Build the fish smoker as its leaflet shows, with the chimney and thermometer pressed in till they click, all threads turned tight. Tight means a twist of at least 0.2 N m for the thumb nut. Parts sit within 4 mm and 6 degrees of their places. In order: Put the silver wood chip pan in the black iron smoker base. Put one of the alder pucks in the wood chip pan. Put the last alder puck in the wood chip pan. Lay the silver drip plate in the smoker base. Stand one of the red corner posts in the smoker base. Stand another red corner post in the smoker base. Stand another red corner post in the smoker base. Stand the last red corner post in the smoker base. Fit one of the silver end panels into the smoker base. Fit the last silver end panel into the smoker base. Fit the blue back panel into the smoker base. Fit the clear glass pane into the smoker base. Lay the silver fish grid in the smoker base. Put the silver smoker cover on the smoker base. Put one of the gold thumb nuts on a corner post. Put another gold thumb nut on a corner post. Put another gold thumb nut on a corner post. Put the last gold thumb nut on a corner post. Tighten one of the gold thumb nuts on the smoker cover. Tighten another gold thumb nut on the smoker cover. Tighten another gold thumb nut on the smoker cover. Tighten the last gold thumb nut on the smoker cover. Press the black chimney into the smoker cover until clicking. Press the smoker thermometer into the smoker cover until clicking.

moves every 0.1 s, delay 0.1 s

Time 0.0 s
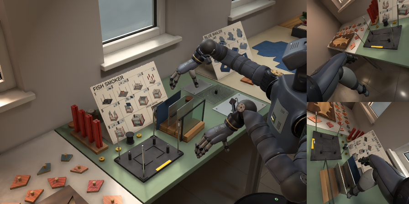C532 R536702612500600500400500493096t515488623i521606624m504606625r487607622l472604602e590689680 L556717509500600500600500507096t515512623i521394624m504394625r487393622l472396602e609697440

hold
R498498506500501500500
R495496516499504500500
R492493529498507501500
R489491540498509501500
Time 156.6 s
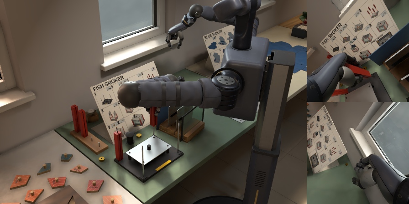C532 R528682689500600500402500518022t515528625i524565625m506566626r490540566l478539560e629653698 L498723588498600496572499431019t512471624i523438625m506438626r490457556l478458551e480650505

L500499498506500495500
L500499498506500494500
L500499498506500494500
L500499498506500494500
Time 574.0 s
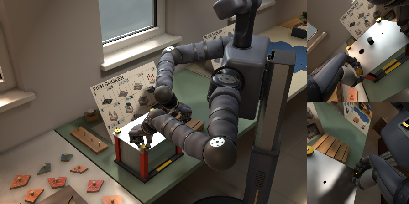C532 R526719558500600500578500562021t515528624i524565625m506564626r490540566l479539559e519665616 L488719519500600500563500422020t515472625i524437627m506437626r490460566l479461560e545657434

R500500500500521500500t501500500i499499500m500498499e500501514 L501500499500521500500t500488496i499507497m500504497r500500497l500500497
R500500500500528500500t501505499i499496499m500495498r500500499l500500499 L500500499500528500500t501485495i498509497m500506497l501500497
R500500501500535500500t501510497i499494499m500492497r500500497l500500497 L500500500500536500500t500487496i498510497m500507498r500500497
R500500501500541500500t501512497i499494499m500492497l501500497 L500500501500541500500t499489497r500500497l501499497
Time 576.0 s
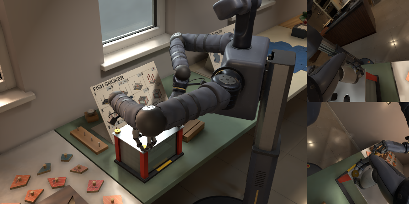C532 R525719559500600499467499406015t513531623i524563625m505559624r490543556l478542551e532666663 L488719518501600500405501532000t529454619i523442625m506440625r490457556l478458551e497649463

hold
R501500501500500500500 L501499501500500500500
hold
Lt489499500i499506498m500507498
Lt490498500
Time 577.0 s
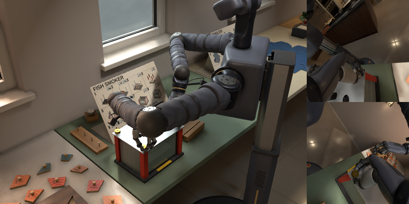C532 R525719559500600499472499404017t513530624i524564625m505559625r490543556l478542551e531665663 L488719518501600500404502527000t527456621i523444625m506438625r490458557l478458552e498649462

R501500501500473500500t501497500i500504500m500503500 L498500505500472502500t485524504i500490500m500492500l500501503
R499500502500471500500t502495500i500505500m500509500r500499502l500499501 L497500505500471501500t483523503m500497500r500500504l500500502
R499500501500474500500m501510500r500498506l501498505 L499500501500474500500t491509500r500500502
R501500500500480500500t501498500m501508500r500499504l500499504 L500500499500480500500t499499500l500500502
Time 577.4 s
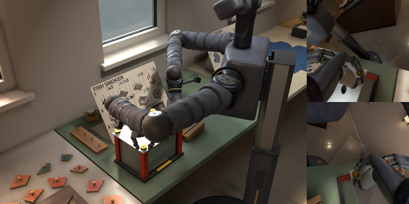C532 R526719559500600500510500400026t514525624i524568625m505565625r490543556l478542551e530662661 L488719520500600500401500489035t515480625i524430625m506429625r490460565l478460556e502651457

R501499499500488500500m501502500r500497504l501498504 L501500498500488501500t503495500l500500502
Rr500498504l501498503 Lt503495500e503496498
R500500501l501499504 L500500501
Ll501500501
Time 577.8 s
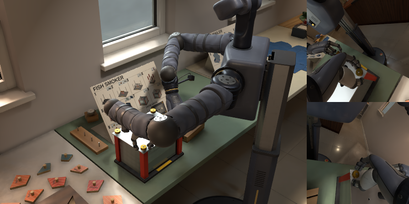C532 R526719558500600500529500404033t515523624i524570625m506571625r490539562l479539557e529664659 L488719519500600500405500470034t514478625i524429625m506429625r490460566l478460558e506651454

Rr500501502
Ll501501501
hold
R500500500
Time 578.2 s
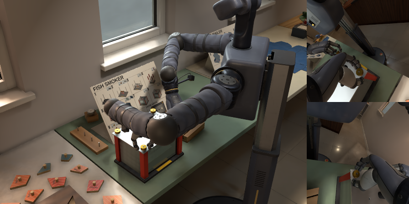C532 R526719559500600500529500404032t515523624i524570625m506571625r490540565l479539559e529664659 L488719519500600500405500470033t515477625i524429625m506429625r490460566l479461559e506651454

hold
R500500500
hold
hold
R500500500500501500500t500503500i500496500m500496500 Lt500495500i500504500m500505500
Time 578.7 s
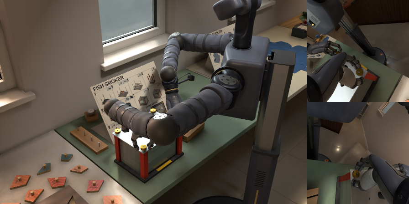C532 R526719559500600500529500404032t515523624i524570625m506571625r490540566l479539559e529664659 L488719519500600500405500470033t515477625i524429625m506429625r490460566l479461560e506651454

L500500500500501500500
R500500501500501500500t500503500i500496500m500496500 L500500500500502500500t500495500i500504500m500505500
R500500501500502500500t500503500i500496500m500496500 L500500500500502500500t500495500i500504500m500505500
R500500500500502500500i500496500m500496500 L500500500500502500500t500495500i500504500m500505500
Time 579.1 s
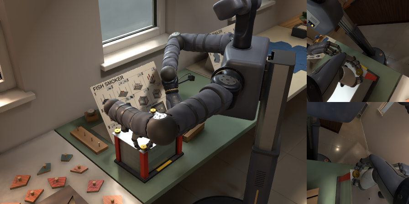C532 R526719559500600500528500404025t515526624i524566625m506567625r490540566l479539559e529664659 L488719519500600500404500472023t515472625i524434625m506435625r490460566l479461560e505651454

R500500500500502500500t500503500i500496500m500496500 Lt500498500i500504500m500501500
Ri499500500m500495500 L500500500500502500500t500501499i500505500m500499499
R500500501500501500500t501505499i499497499m500498499 Lt501491497i499503499m500505498
R500500501500502500500t502519494i498490497m499492496r500500498l500500498 L500500500500501500500t502477493i498508497m500512496r500499498l500500498
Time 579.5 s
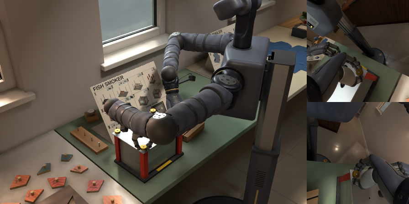C532 R526719559500600500525500403021t515528624i524564625m506563626r490540566l479539559e529663659 L488719519500600500403500474021t515472624i524437626m506435625r490460566l479461560e505651455

Rt503525491i498486495m499488494r500500497 L500500500500502500500t502475492i498509496m500513495r500500497
R500500500500502500500l501500497 Lt502475491i499511496m499513495l501500497
Rt502524492i498486496m500487495r500500497 L501499501500501500500t502474490m499514494r500500497
R500499500500501500500t502524491i498486496r500500497l501501497 L501499501500502500500r500500497l501499497
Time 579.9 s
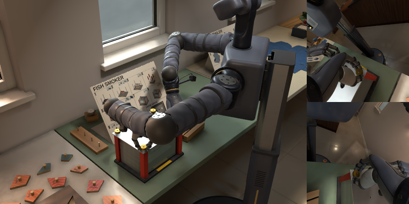C532 R526719559501600500522500403017t515531623i523562625m506563625r490540563l479539557e529663660 L488719519500600500403500476017t515469624i524438625m506437625r490460563l479461557e505651455

R500499500500502500500t503525490i498486495 Lt502472489i498512496m500514494r500500497
Rt503526490m499487494r500500497l500500498 L501500500500501500500t503468486i497513495m499516492r500500497l500500498
R500500500500503501500t503527490i498486495l500500498 L501500500500503500500t502470487m499515493r500500497l500500498
R500500500500508500500t503527489m500486494r500501497l500500498 L501499500500508500500t502472489i498511496m499514494l500500498
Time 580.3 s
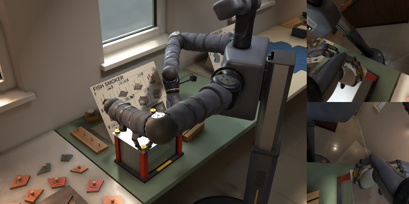C532 R526719559501600500520500402016t515531624i524562625m505562625r490540560l479540554e529663660 L488719519500600500402500478016t516469624i524438625m506437625r491460560l479461554e504651455

R501499500500513500500t503528488i497485494l500501498 L501499501500513500500t502469486i498513495m500516493r499499498l500499498
R501499500500515500500t503529488 L501500501500516500500t501470487m500515493
R501500500500516500500t504525490i497486495m499489495r499501499l500501499 L501499500500517500500t500469486l500499499
R500500500500517500500t505523492i497488496m499489495l500501499e501495503 L501499500499517500500t499466484i497516494m499516492r500499499l500499499
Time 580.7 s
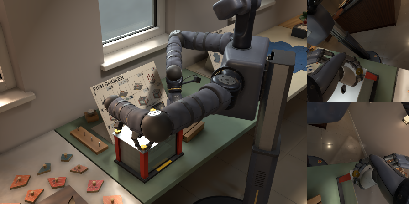C532 R526719559501600500501500400015t512531623i525561625m507562625r491541557l479541552e530661661 L488719519500600500400500498016t519468624i524438625m506438625r490459557l479460552e502650458

R500500500500517500500t507525490i497487495m499488494r499501499 L501500500499517499500t498465483i497517494m499517492
R500500500500517500500t509528488i496486494m499486493r500501499l500501499 L500499500500517499500r500499499l500499499
R499500500500517500500t511531486i496485494m499484492r500502499 L500499500500517500500t495465483m500514493r500499499
R499499500501517501500t513533485i496484493m499483491 L501499500500517500500
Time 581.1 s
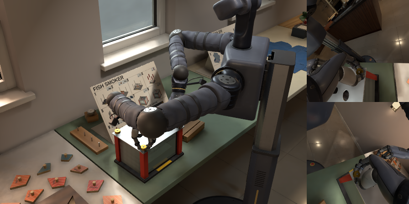C532 R527719559501600499476499403014t508532623i525560624m505562625r490542556l478542551e531661662 L488719520500600500403500523014t523467624i523437625m505440624r490458556l478458551e498650462

R498499500501518501500 L500499499500517500500t492466484i498519493r500498499e494495508
R498499500500518500500t516532485 L500499499500518500500t490466484
R499499501500518500500 L500499500500518500500
R502499500500517500500t516532485i495482492m501489495 L501499500500517500500t488467484m501514493
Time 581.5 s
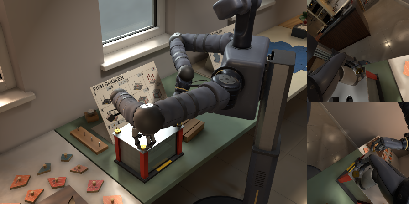C532 R526719559500600499452500412011t508533622i526561625m504558623r490543556l478542551e531665661 L488719519500600500412500547012t525466623i523438625m504440624r490457555l478458551e495649465

R502499499500517500500 L501499500500517501500t486468484
R502499498500516500500i494479492 L501499500500516501500t484469484
R503499498501514500500 L501499500500514500500
R502499499501509500500t519531485i496479491 L501499500500509500500
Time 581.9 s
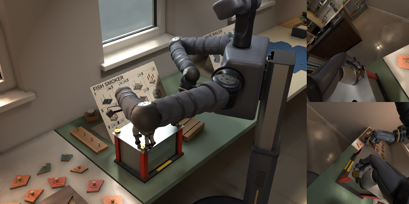C532 R526719559500600499433499426011t506534622i524562625m505558623r490543556l478542551e530670659 L488719519500600500424500566011t526464623i523438625m504440624r490457555l478458551e494649468

Rm501492497
Rt518530485m501495498 L501499500500502501500
Ri494477489m501502501
R502499499500500500500t516530485i493476489m500503502
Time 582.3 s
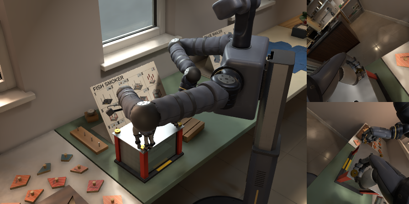C532 R525719560499600500428499431006t511535622i527562625m506550620r490543556l478542551e529671657 L488719520500600500428500569010t527464623i523437625m504440624r490457555l478458551e493649469

hold
Rt515528486i495477489m499496497
R503499497i498478490
hold
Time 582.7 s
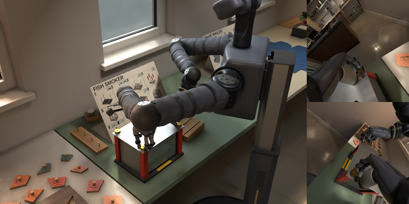C532 R524719560499600499427499431006t514535622i526562625m505550619r490543556l478542551e530671658 L488719520500600500428500569011t527464623i523437625m504440624r490457555l478458551e493649469

Ri493477489m500499500
hold
Ri498478491
Rt508518493i503488496 Lt488479491i499512496m501510495
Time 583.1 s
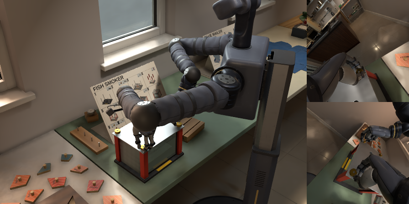C532 R524720561499600500427499431001t516536622i517558623m505547618r490543556l478542551e530671658 L488719520500600500428500569011t527464623i523437625m504440624r490457555l478458551e493649469

Rt500504499i502499500m500501500 Lt496495499i500503499m501503499
Rt498498500i501503501m500502500 Lt500501500i500499500m500499500
Rt498497500i500504500m500503500 Lt499503500i499498500m500498500
Rt500497500i500504500m500504501 Lt498503500i499498500m500496500
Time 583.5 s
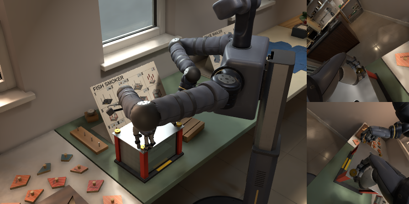C532 R524719560499600499427499431006t513534622i519562625m505548618r490543556l478542551e530671658 L488719520500600500428500570014t529466623i524435626m504439624r490457555l478458551e493649469

Rt502494500i500505500m500508502r500499501l500500501 Lt497506500i499496500m500494500r500501501l500500501
Rt504491501i501510500m500514504r500498504l500498504 Lt492510501i500493500m501491501r500502504l500502504
Rt504490502i503508501m501515505l500499503 Lt489509501i500496500m502492501l500501503
Rt503493502i503503501m501512505r500498506l500499504 Lt491505501m502496501r500502506l501502505
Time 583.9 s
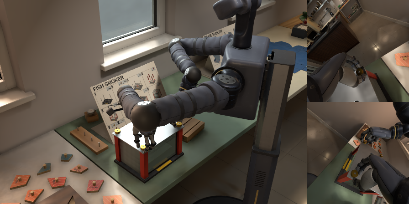C532 R525719560499600499428499431025t514526623i519570625m505560621r490542558l478541553e530671657 L488719520500600500429500570029t523474624i523430626m504431625r490458558l478459553e493649469

Rt500498501i503498501m501507503r500500504 Lm501500500r500501504l500500503
Rt500502500i502498500m501504501r500500502l501498504 Lt498500500l500500503
Rt499502500r500500502 Lr500500502l500500502
Ri501500500r500500502l501499503 Lt499500500r500500502
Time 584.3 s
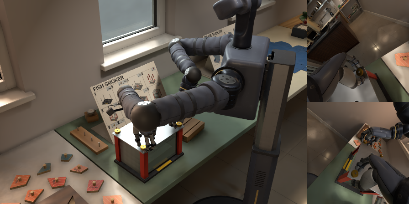C532 R525719559499600499428499431033t515522624i523571625m506570625r490541563l478539557e530671657 L488719520500600500429500570033t516477624i523429626m506429625r490459563l478460557e493649469

Rr500500502 Lr500500502
Rr500500502 Lr500500502l501500501
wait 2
R500500501500499500500 Ll500501501
hold
R500500500500499500500
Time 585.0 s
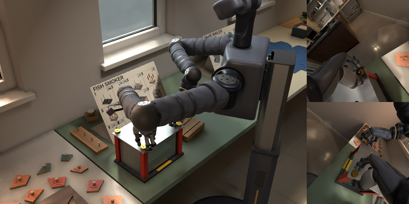C532 R525719560499600500428499430033t515523624i524571626m507570625r490541566l479539559e530671658 L488719520500600500429500570033t515477624i523429626m506430625r490460566l479461559e493649469

hold
hold
R503499499500501500500t500502500i500498500m500499501 L500500500500501500500t500498500i500502500m500502500
R505499497t500505500i500494500m500496501 Lt500495500i500505500m500505500
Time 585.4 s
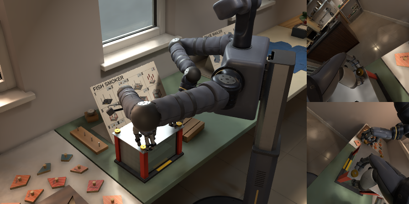C532 R525719560499600500429499429033t515523624i524571626m507570625r490541566l479539559e530671658 L488719520500600500429500570033t515477624i523429626m506430625r490460566l479461560e493649469

R504500497500501500500t500505500m500495500 L500500500500502500500i500505500
R501500499500502500500t500505500i500494500m500494500 Lt500495500i500506500m501505500
Rt500504500i500494500m500494500 L501500500500501500500t500496500i500506500m501505500
R500500500500502500500t500504500i500496500m500495500 L501500500500502500500t500496500i500506500m500505500
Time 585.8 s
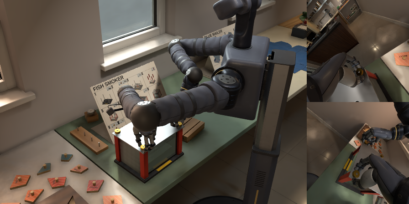C532 R526719559499600500428499431022t515528624i524565626m507565625r490541566l479539559e529672656 L488719519500600500430500572023t515472624i523435626m506435625r490460566l479461560e493649469

Rt500499500i500499500 Lt500494499i500503499m500503499
R501500501500501499500t501514496i499492497m499494497r500500499l500500499 L500500500500501500500t501480493i499509496m499508496r500500498l500499498
R501500501500502499500t503528490i498485495m499488494r500500497l500500497 L500500501500502500500t503467486i498515494m499514493r500500497l501500497
R501500500500502500500t504534486i497481493m499484492l501500497 Lt504464483i497517493m499516492l501499497
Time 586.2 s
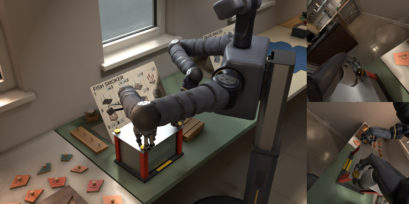C532 R526719559500600499426500433019t515529624i524563626m506562626r490541566l479539559e529672656 L488719519500600500432500573018t516471625i524438625m506437625r490460565l479461559e493649469

Rt504534485i496480492m499484492r500500497 L501499500500502500500t503465483i497518493m499518491r500500497l501499497
R501500500500501500500t505535484i496479492m499483492r500500497l501501498 L501499500i497519493r500500497
R500500500500502500500t506536483l501501498 L501499500500502500500t502466484l500500498
Rm500483492r500500497l500500498 Lr500500497l500500498
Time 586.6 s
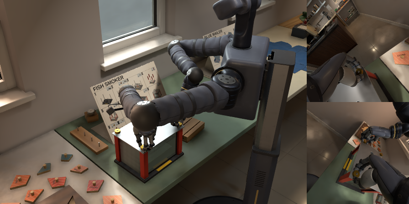C532 R527719559500600499425500434015t514531624i525562626m505561625r490540562l479539556e529673655 L488719519500600500434500575016t517468624i524438625m505438625r490460561l479460555e493649469

R500499501500502500500l500500498 L501499500500501500500
R500499500500503500500m501482491r500501497l500500498 L501499500500502500500r500499497l500499498
R499500500500507501500 L501499500500507500500
R500499500500511501500t507535483r500501498l500501498 L501499501500511500500
